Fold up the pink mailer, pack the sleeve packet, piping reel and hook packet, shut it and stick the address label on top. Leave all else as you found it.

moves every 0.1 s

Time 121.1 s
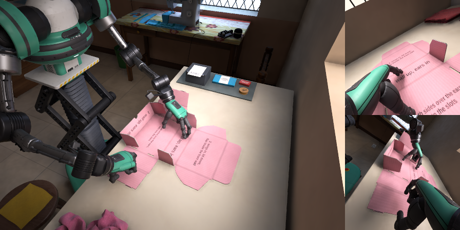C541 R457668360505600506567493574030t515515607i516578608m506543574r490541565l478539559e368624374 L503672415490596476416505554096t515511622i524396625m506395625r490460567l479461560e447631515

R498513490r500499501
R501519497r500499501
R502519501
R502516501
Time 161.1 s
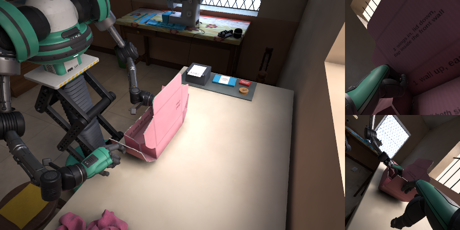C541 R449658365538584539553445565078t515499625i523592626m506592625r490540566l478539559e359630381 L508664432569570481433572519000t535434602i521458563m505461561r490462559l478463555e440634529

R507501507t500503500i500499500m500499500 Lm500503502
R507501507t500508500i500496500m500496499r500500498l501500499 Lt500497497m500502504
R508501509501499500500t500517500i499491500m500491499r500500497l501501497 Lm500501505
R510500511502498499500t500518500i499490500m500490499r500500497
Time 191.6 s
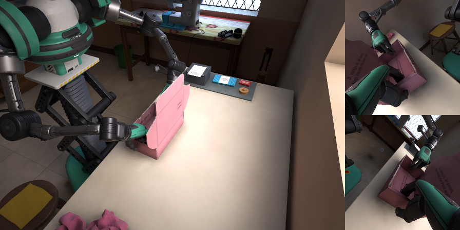C541 R466666391511599501551493586026t515526625i524567626m506567625r490539565l478539560e371629382 L492667440503600493546505589013t515467623i523438624m506438623r490457556l478458551e474599538

Lt503475490i498511497m499510497
Lt503473489i498511496
Lt503472488i498512496m500510496
Rr500501507 Lt504470487i499512496m500511496
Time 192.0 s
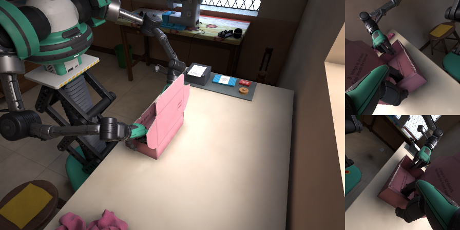C541 R466666391511599501551493586026t515526625i524567626m506567625r490539565l478539560e371629382 L492667440503600493546505589010t515466623i522441624m506441623r490456556l478458551e474599538

Lt504469486m499511495r500501500
Li499512495m499511495
Li498511496
Rr500501507
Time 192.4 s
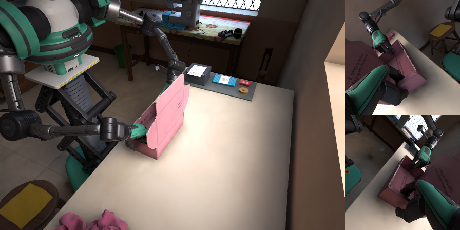C541 R466666391511599501551493586026t515526625i524567626m506567625r490539565l478539560e371629382 L492667440503600493546505589008t515466624i523443624m506443623r490456556l478458551e474598538

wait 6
Rr500502507
hold
hold
L502505499
L502510499
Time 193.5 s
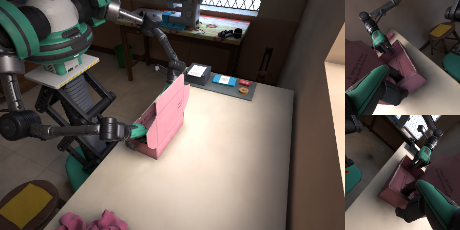C541 R466666391511599501551493586026t515526625i524567626m506567625r490540565l478539560e371629382 L492667440503600493546505588008t515466624i522443624m506443623r490456556l478458551e474599538

Rr500501507 L501513499
L502517499
Rr500500507 L502517500
hold
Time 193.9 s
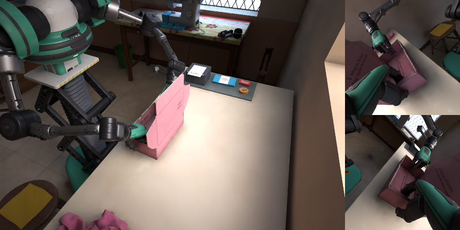C541 R466666391511599501551493586026t515526625i524567626m506567625r491540566l478539560e372629382 L492667440504600492547505588008t516467624i522444623m506444622r490456555l478458551e473599537

L502517500
Rr499500507
hold
L502518500
L502519500
Rr500500506
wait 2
L502513500t501483494i499504498m500504498r500500501
L502508501t499500500i500500501m500501500
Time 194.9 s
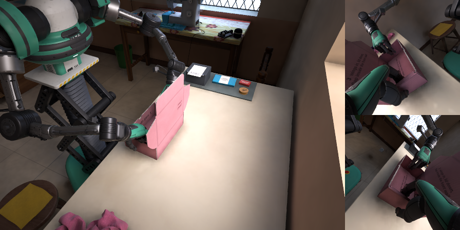C541 R466666391510599501551493586026t515526625i524567626m506567625r490540565l478539560e372629382 L492667440505600493547504588008t516467624i522444623m506444622r490456555l478458551e473599537

Rr500500506 L502502500t500501500i500499500m500499500
L502498500t500493499i501497501m500497502r500504511l501503508
L502497500t501479494i500503498m500503499r500503508l501503507
Lt503469488i499510496m499510496r500501504l501501503
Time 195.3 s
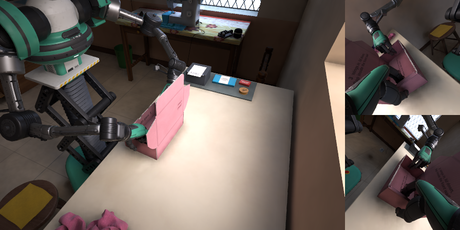C541 R466666391511599501551493586026t515526625i524567626m506567625r490539565l478539560e371629382 L492666440503600493546505589009t515466624i523441624m506441624r490460562l479461557e473599538

Lt504468486i498513495m499514493r500499498l501499498
Rr500500507 Li498514495m499515493
Lr500499497l500499498
Lt504470485i498510496m500511494l500500498
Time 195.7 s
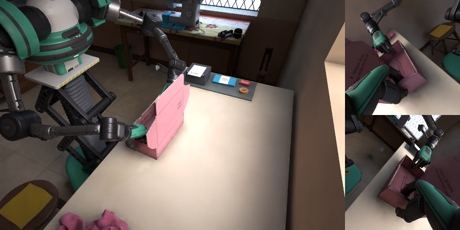C541 R466666391511599501551493586026t515526625i524567626m506567625r490539565l478539560e371629382 L492666441503600493546505589004t515463624i523445623m505444623r490458560l479460555e473599538

Lr500499497l500500498
Ll500499498
Lr500499498l500499498
hold
hold
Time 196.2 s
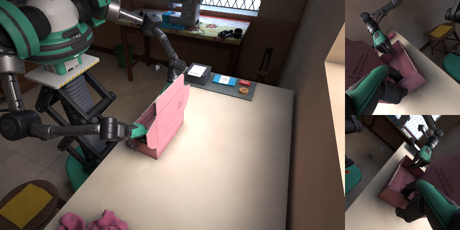C541 R466666391511599501551493586026t515526625i524567626m506567625r490539565l478539560e371629382 L492666441502600493546505589003t515463623i522444624m505444623r490457556l478459552e473599538

Rr499501508
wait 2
L501505497t504471486m500512493
L501509497
L501512498
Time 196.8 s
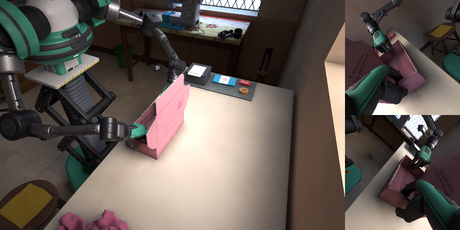C541 R466666391511599501551493586026t515526625i524567626m506567625r490539566l478539560e372629382 L492666441503600492546506589003t515463624i522445623m506444623r490456556l478459551e473599538

L501515498e500502496
Rr500502507 L501516499t504470485m499510495
hold
hold
Rr500501507
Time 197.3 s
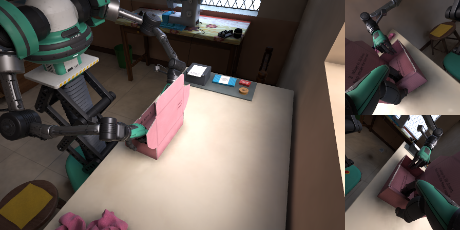C541 R466666391511599501551493585026t515526625i524567626m506567625r490540566l478539560e372629382 L492666441503600492546505589003t516463623i522445623m505444623r490456556l478459551e474598538

L501516499
L501518499
Rr500501507 Lt502484494i500505498m500505498
L501519499t500499500i500500501m500501500
Lt500501500i500499500m500499500
L501517500t500500499i500498500m500498500r500500501
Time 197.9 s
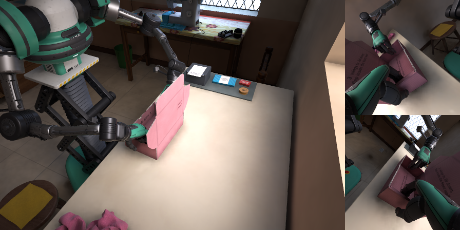C541 R466666391510599502551493586026t515526625i524567626m506567625r490540566l478540560e372629382 L492667440504600491546506589008t515467624i522445624m505445623r490457554l478459551e473599538

Lt500499499i500497500m500497500
Lt500499499i500496500m500496500r500500501
Lt500504500i500492501m500493502r500501506l500500502
Rr500500506 Lt500505500i501493501m501493502r500502507l500501503
